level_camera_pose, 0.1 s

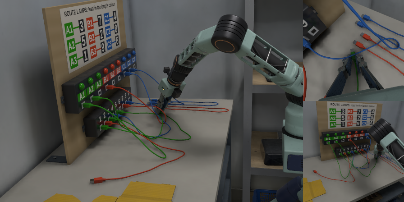R 2 543 1508, -36 81 47, 79 0 61, 14. Base. Camera 570, -2 32 95, 100 7 0
R501636627464581547579500561014 B500500500

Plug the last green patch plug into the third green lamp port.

R501635626464581547579500561000
